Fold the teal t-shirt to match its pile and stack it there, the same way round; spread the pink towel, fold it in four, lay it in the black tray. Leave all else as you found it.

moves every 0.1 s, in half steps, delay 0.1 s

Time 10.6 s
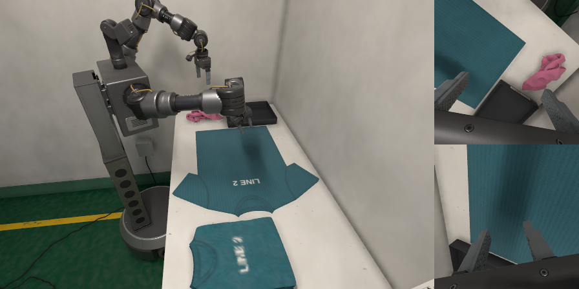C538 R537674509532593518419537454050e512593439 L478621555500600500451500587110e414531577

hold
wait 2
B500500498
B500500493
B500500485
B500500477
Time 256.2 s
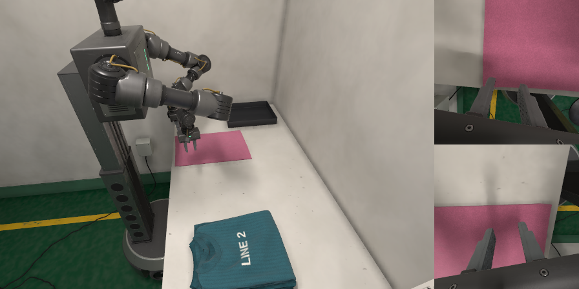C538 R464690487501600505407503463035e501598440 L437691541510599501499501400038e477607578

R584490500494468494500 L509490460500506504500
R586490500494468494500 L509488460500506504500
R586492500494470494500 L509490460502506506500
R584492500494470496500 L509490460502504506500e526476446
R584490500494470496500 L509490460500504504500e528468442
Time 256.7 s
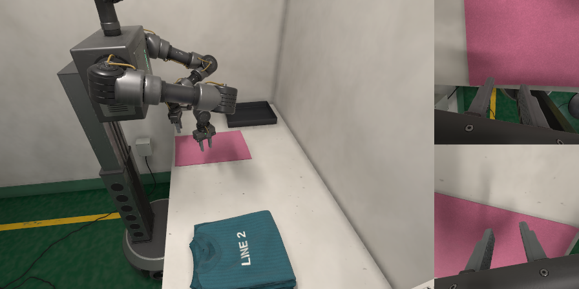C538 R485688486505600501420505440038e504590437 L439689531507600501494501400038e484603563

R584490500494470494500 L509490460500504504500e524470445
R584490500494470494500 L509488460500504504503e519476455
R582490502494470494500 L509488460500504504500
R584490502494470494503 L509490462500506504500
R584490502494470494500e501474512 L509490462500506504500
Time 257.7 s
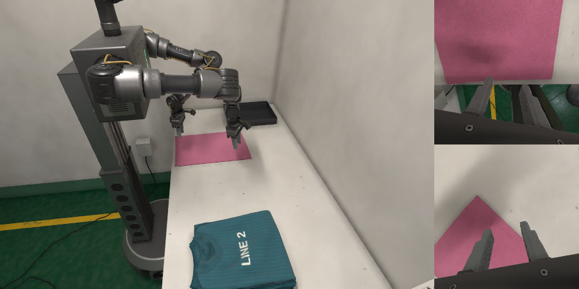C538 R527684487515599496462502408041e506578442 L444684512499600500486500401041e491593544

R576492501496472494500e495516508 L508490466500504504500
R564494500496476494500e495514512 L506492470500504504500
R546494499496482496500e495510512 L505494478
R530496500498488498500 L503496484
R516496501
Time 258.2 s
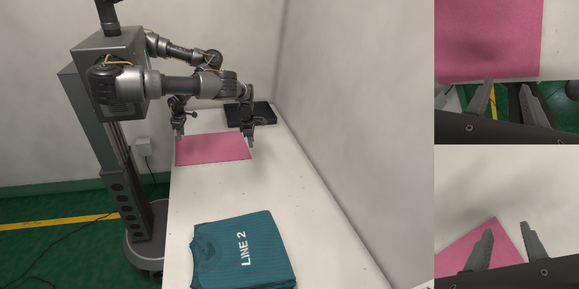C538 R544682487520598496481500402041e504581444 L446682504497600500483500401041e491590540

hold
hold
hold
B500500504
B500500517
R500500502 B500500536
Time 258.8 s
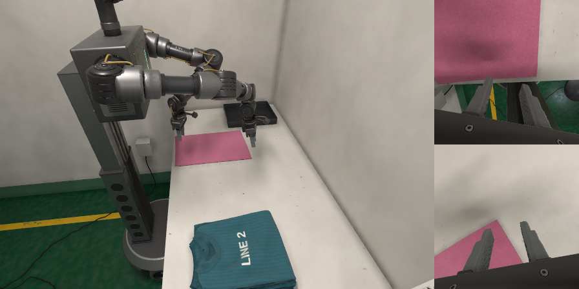C538 R545682488520598497483500401041e505581446 L446681504497600500484500401041e490590542

B500500553
R497500508 B500500564
B500500566
L498500502 B500500562
B500500551
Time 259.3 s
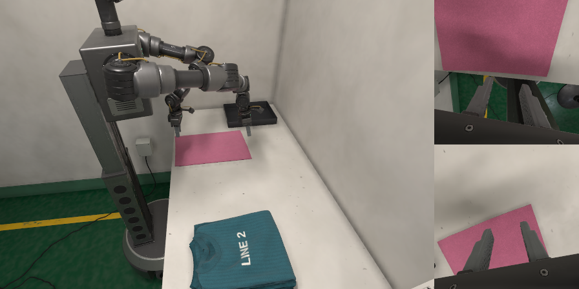C538 R539682519520598501504500400041e508582471 L439682515497600499504500400041e474590561

B500500535
B500500517
R502500496
R504500496 L502500496
hold
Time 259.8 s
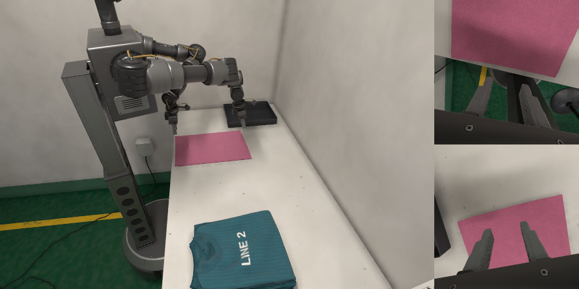C538 R535682531520598502512500401041e508582479 L435682519497600499513500401041e468590566

hold
R498498500 L498500502
hold
hold
hold
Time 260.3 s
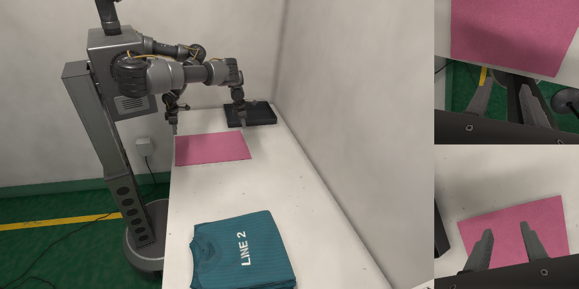C538 R535682531520598503512500401041e508581479 L435682518497600499513500401041e468590566

hold
R500508500e500508500 L500508500e500508500
R500524500e500524500 L500524500e500524500
R498542500e500542500 L500542500e500542500
R500554500e498552502 L500554500e498554502
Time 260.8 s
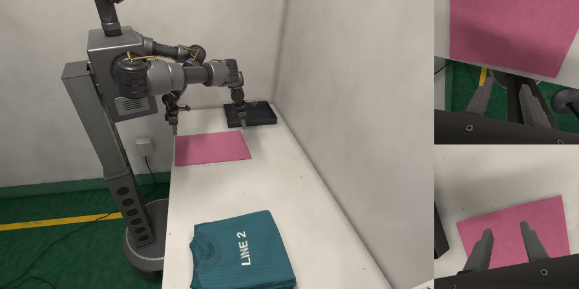C538 R535685531520598503512500401041e508586479 L435685518497600499513500401041e468595566

R500558500e496556502 L500556500e496556502
R500550500e498550502 L500550500e498550502
R498544500e500544500 L500544500e500544500
R500534500e504536498 L500536500e504536498
R500522500e504524498 L500522500e504522496
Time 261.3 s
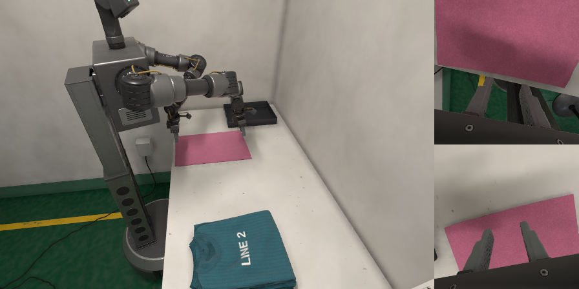C538 R535697531520598502512500401041e508598479 L435697518497600499513500401041e468607567

Re502510498
hold
hold
hold
hold
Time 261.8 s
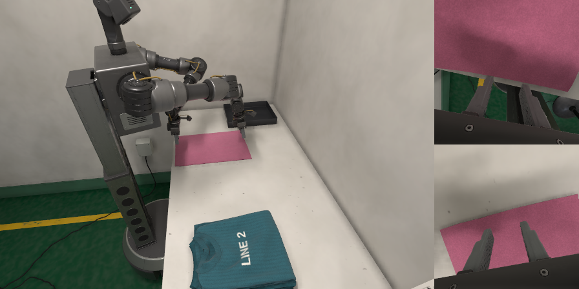C538 R535699531520598503512500401041e508599479 L435699518497600499513500401041e468608566

R500516500 L500516500
R498532500 L498532500
R496548502e481548507 L496548500
R496552504e477552508 L498554500
R496550502e477548510 L498552500
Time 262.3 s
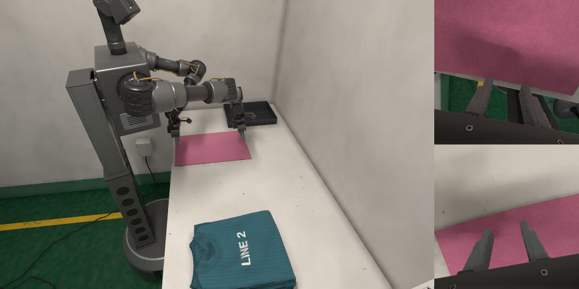C538 R535706531520598502512500401041e505606480 L435706518497600499513500401041e465615568

R498542502e477538510 L500542500500500500500
R498526500e485526507 L500524500
L500510500
R500500500500500498500
hold
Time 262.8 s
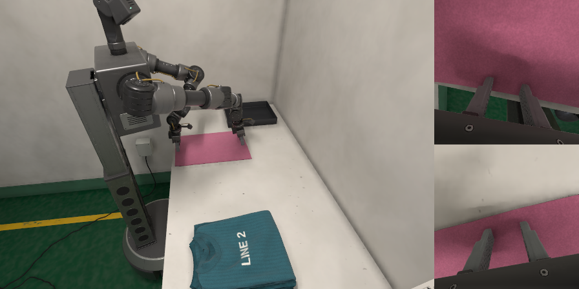C538 R534713531520598502512500401041e502612481 L435713519496600500513500401041e463620569

hold
hold
R500508498 L500508498
R500516498 L500516498
R500520500 L500520500
R500516502 L500514502
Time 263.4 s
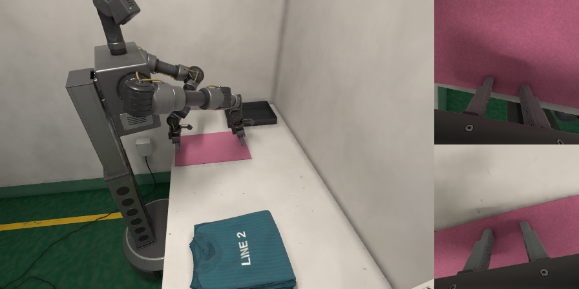C538 R534715531521598502512500401041e500614482 L435715518496600500513500401041e462622569

L500508502
hold
hold
R498508500500500502494 L500506502500500500495
hold
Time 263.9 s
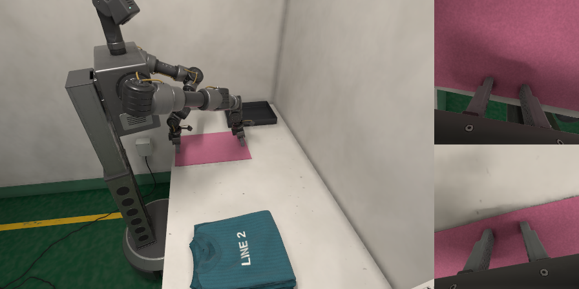C538 R535715531521598503512500401041e500614482 L435716518497600499513500401041e462622570

hold
R500508500498500500500
R500506498498500500495 L500506500500500502494
hold
R498508498500500500494 L500504502500500502494
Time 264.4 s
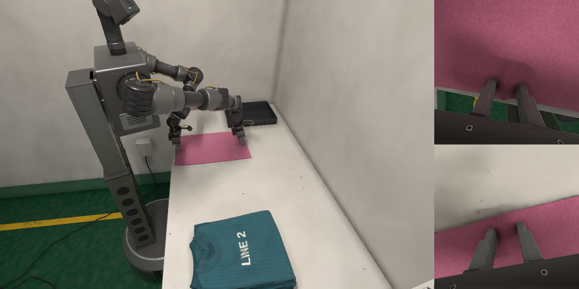C538 R534715532521598502512500401031e500614483 L435716518497600499513500401031e462622570

hold
R498506498500500500495 L500506500500500500495
hold
R500506498498500502495 L500504502500498500496
hold
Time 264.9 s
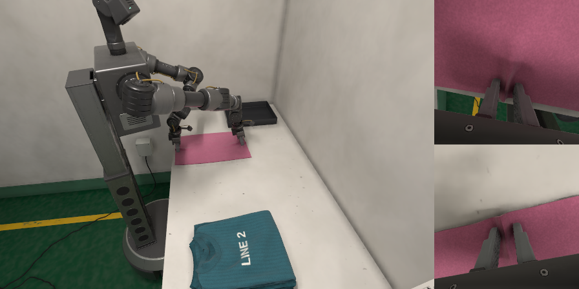C538 R534715532521598503512500401017e500614483 L434716518497600499512500401018e462622570

hold
hold
R500506498500500500494 L500504502502500500494
hold
hold
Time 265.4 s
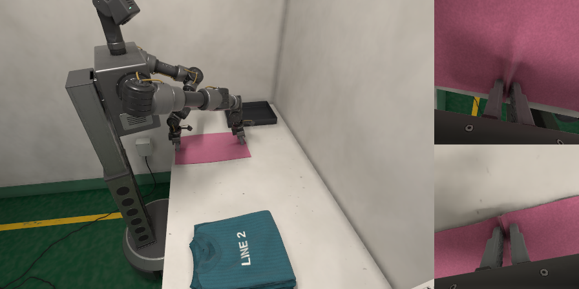C538 R534715532521598502512500401012e500614483 L434716518497600500513500401012e462622569

hold
R498506500498500500494 L500504500500500502494
R498506500498500500494 L502504500500500502494
L502504500
hold
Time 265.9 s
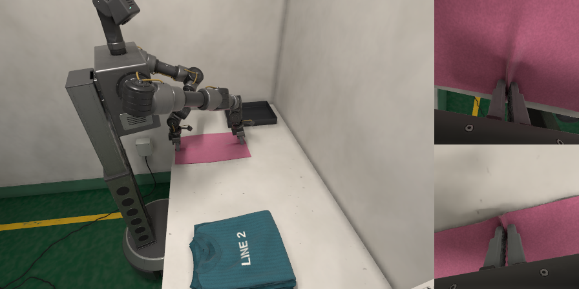C538 R534715532521598502512499401005e499614483 L434716518496600500513500401006e462622569

hold
R500506498500500500490 L502504500500500500490
hold
hold
hold
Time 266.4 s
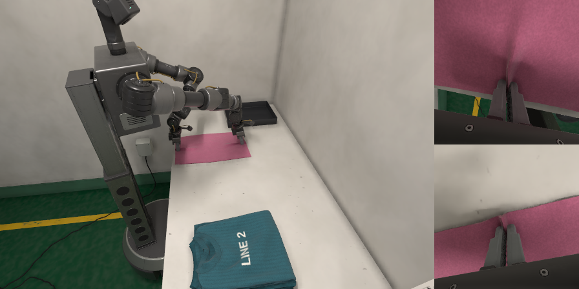C538 R534715532521598502512500401005e499614483 L434716518496600500513500401005e462622569

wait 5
R498498498 L500496500
R500490498 L500488500
R500474500 L500474500
R500462500 L500460500
R500452500 L500452498
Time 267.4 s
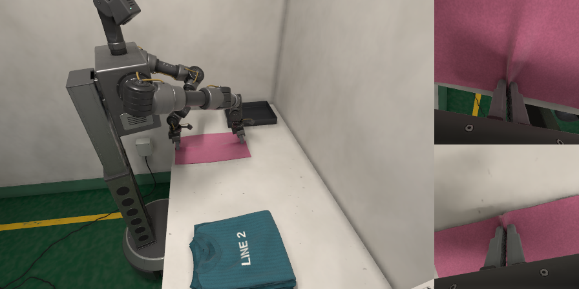C538 R534711532521598502512499401004e503611481 L435711518496600499513500401004e464619569

R502450500 L500452500
R502450502 L500452502
R506452504 L502450506
R505454508 L503452508
R507452511 L507452511
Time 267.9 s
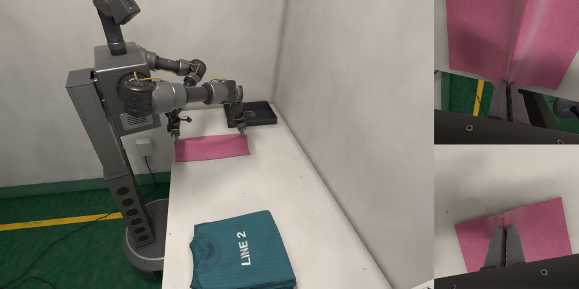C538 R535699532521598502512499401004e507602479 L435699519496600500513500401004e468609568

R509454513 L509454513
R511454515 L513454515e509446513
R513456517 L513454517e507444515
R515456519 L513456519500500500500
R513460521 L513458521
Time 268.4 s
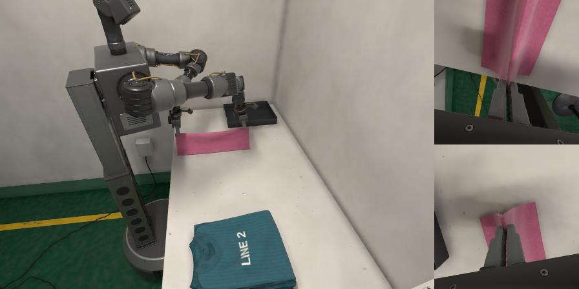C538 R538688536521598502512499401004e506595482 L438687523496600500513500401004e470596571

R512462523 L514462525
R514466527 L514468531
R514472529 L514474533500502500500
R514482531 L512478537
R514484537502502498500e434516558 L511484539
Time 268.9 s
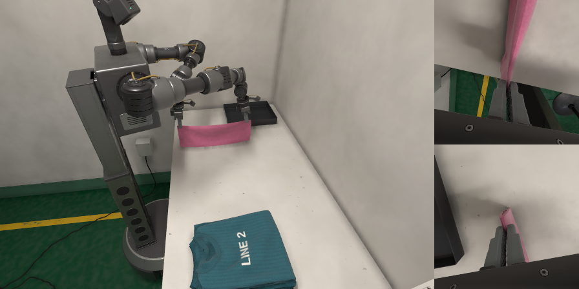C538 R542680543521598502512499401004e499593491 L441680530496600499512500401004e467587581

R513482545504500496500e453490543 L508488533
R506486528502500498500e491458517 L506494522
R502498498496500502500e508458499
R501504486e511480493 L502498500
hold
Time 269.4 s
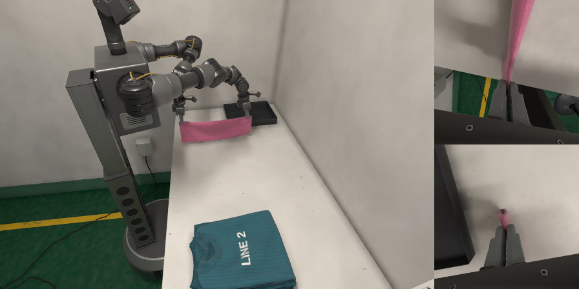C538 R543678548521598502512499401004e494588496 L443678535497600499512500401004e464584588

hold
hold
hold
hold
R498500500 L498500500
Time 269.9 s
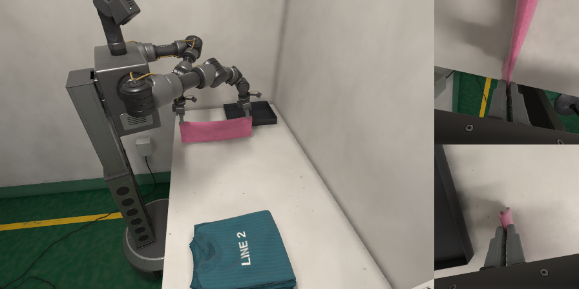C538 R543678547521598502512499401004e494588496 L443678535496600499512500401004e464584588

hold
hold
hold
hold
hold
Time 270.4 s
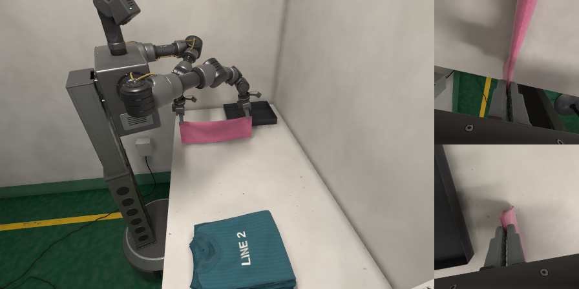C538 R543678547521598502512499401004e494588496 L443678536496600499512500401004e464584588

hold
hold
hold
hold
hold
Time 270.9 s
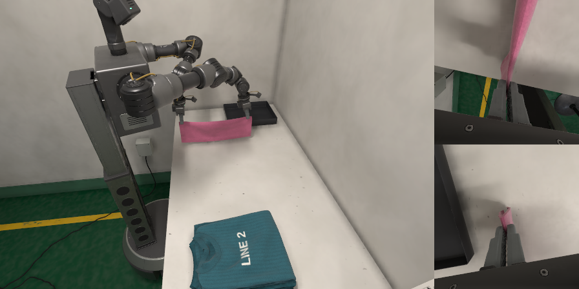C538 R543678547521598502512500401004e494588496 L443678535496600500512500401004e464584588

hold
hold
hold
hold
hold
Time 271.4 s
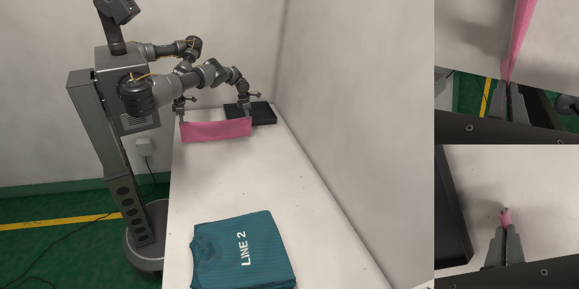C538 R543678547521598502512500401004e494588496 L443678535496600500512500401004e464584588

hold
hold
L500500500
hold
hold
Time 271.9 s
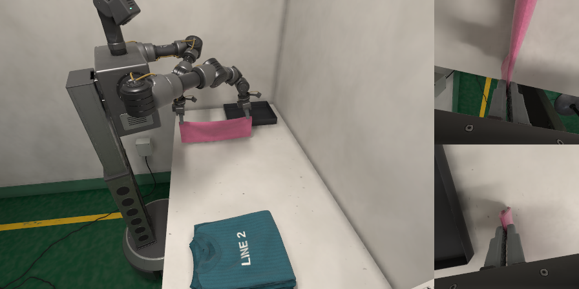C538 R543678547521598502512500401004e494588496 L443678536496600500512500401004e464584588

hold
hold
hold
hold
hold
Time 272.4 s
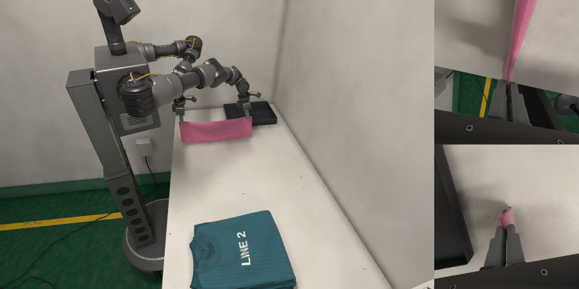C538 R543678547521598502512500401004e494588496 L443678536496600500512500401004e464584588

hold
R500504498 L500502498
R500508496 L500506494
R503514492 L501512492
R503518488 L501518488
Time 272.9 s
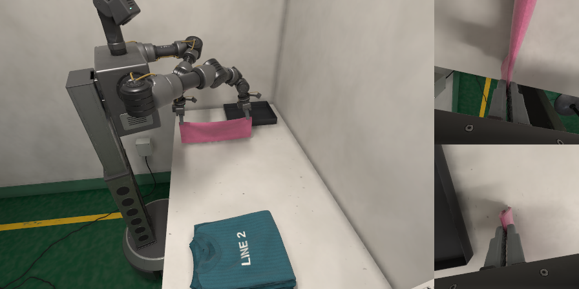C538 R543680547521598502512500401004e494589496 L443679535496600500512500401004e464586587

R503522482502500500500e519512485 L501522484
R502524476504502500500e530510472 L501524478
R504524470506502500500e545502457 L502524472
R504522466510500503500e558496440 L504520466
R504516464514500503500e567494426 L504518464
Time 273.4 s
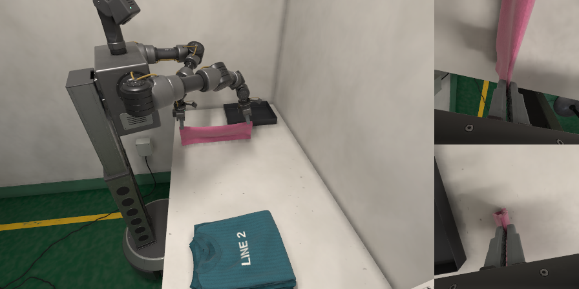C538 R544686541520598506511503401004e503590487 L443685529496600500512500401004e467592581

R504512464514500503500e559494424 L504514464
R502516466514500501500 L502518464
R502516468514500501500 L502516466
R502518468512500501500 L504520468
R504522470512500503500 L504522468
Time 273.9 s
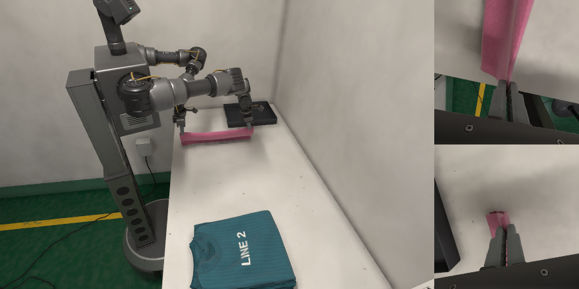C538 R545690532519597517511515402004e515590470 L444689520496600500512500401004e469597572

R504524470510500503500 L502524468
R504524468510500503500 L502524470
R502524468510500501500 L502526470
R502524470510500501500 L504526470
R502524472510500501500 L504524468
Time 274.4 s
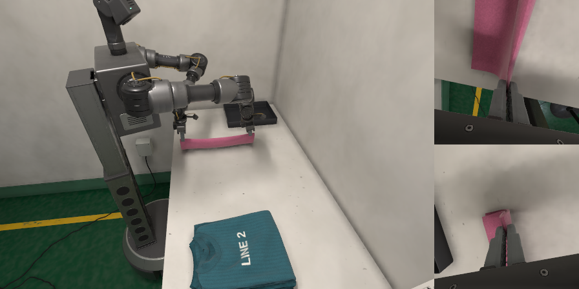C538 R545696525518595524511523403004e521594458 L445696513496600500512500401004e470603564

R504524470510500501500 L502524468
R502526470510500501500 L502524470
R504524468510500501500 L502524470
R504524470512500503500 L504524470
R504526472512500503500 L504526470
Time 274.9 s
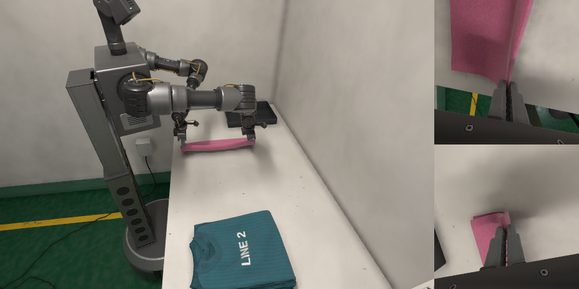C538 R546702517517593532511531405004e524598447 L446702505496600500512500401004e470609557

R504526472510500501500e505534450 L506526472e498516470
R506526472510500501500 L504526470
R506526470510500501500 L504526470
R504526470512500501500 L504526472
R504522472510500501500 L504522472
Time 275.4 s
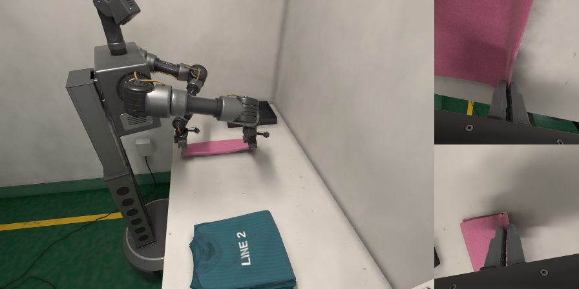C538 R548708510516590540510539408004e524605436 L447709498496600500512500401004e469614550

R502522472508500501500 L504520472
R504518476 L504516474
R501514478 L501514482e491524489
R501508486 L501508486e490524497
R501506490 L501506492e490524501
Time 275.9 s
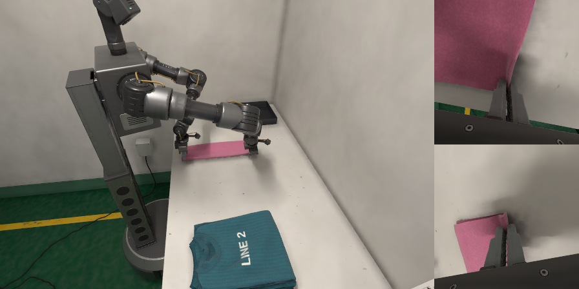C538 R548712505516589543510542410004e524609430 L448712493496600500512500401004e468619546

hold
hold
hold
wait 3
R502500498
hold
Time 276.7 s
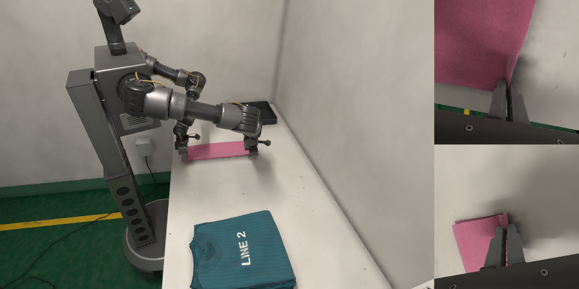C538 R548713504516589543510542410004e524609429 L448713492496600500512500401004e467620546

hold
hold
R498498500500500500528 L500500500500500500528
hold
hold
hold
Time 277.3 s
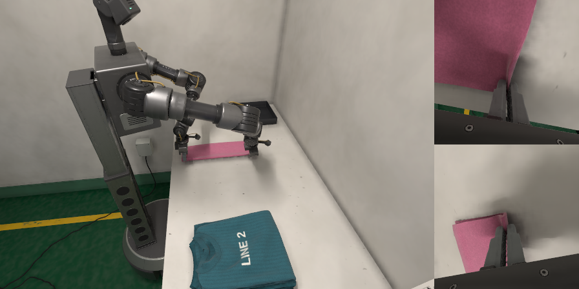C538 R548713504516589543510542410004e524609429 L448713492496600500512500401014e467620546

hold
hold
L498500500
hold
R500500498 L500500498
R501496490 L501496492
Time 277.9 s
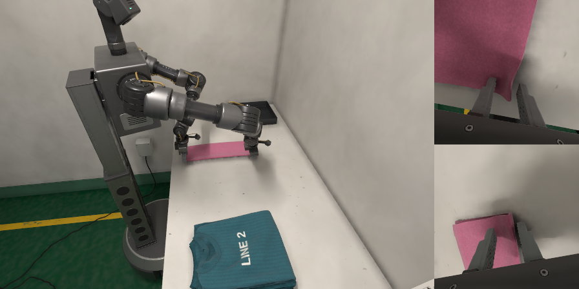C538 R548713504516589543510542410032e524609429 L448713492496600500512500401032e467620546

R503490478 L501490486500500500503
R504472470500500500503 L501472484
R504456466500500500508 L503456488500500500508
R502440466 L510440497
R504434466 L518436507e522438503
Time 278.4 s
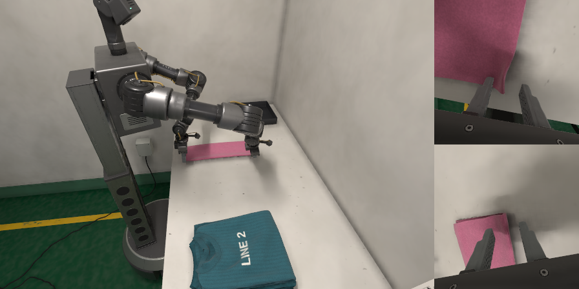C538 R549707498516589543510542410040e526603421 L449707489496600500512500401040e469615543

R502452474500502502500 L517452509500498500500e520440503
R499478484500504504500 L513476509500494500500e512458501
R495496488500506506500 L514492507500486500500
R495494486500508506500 L519494511500480500500
R491492479499510508500 L525492516500474500500
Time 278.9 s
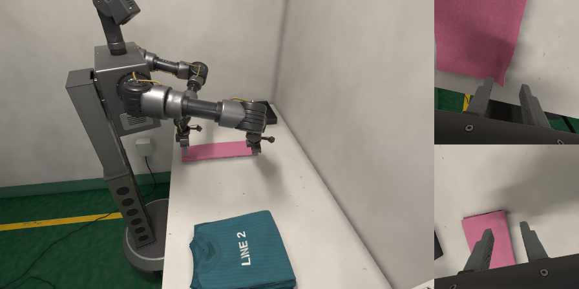C538 R549699492515589543506542410040e526597415 L453698491497600499518500402040e472606545

R490490473497514510500 L529490518502470500500
R490488469497516510500 L531488518502468500500
R490488471499516510503 L533486518500468500503
R490490469499514512500 L533486520500466498500
R490490471499514512500 L533486518500466498500e503478518
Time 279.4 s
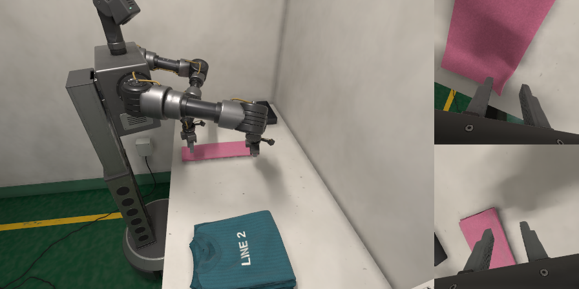C538 R547696486513591540492541409040e526595408 L460695496497600499543500410043e472604552

R490488471499516512500 L533488518502468500500e505472516
R488488471499516510500e498484476 L535488518502468500500
R490488471499516510500 L533488518500466500500
R490490471499514510500 L533488518500466498500
R490490471497514512500 L533486520500466498500
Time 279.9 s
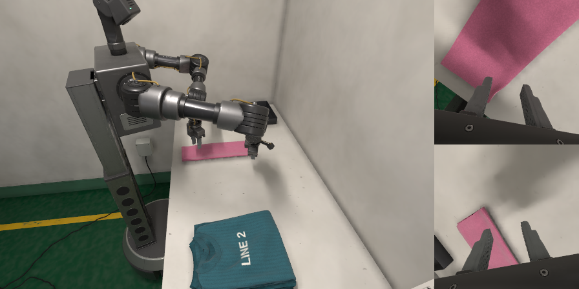C538 R544693478510592538476540411043e525592402 L468692500498600499567501426043e473599557

R488490471497514512503 L531486518500468500503e501478514
R490488473499516512500 L531488518500468500500e501478514
R490488471499516510500 L533488518502468500500
R490488471499516510500 L533488518502466500500
R488488471499514510500 L533486518500466498500
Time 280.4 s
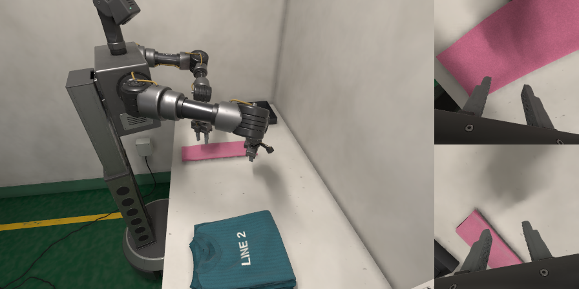C538 R542691471506593536461536415046e524590396 L476689505498600499585501447046e473595560

R488490471499514512500 L531488518500468498500
R488488473499514512500 L533488520500468498500e501478508
R490488471497516512500 L533488518500468500500
R490488471499516512503 L533486518500466500503
R490490471499516510500 L531486516500466500500
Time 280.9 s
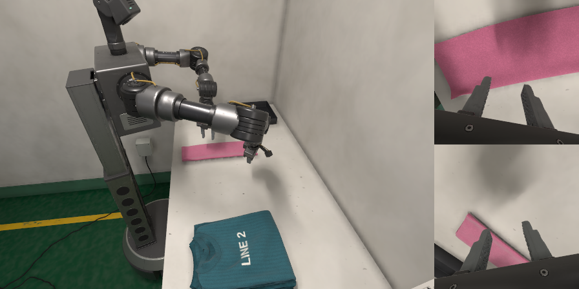C538 R539688464502594535447530421046e522588389 L485686509499600499596501474046e472592563

R490490471499514510500 L533488520502466498500
R490488471499514510500 L533488520502468500500e500480506
R490488473499514512500 L531488518500468500500e502470502
R490490475497514510500 L527488516500472498500
R491492479497512508500 L523490514500476498500
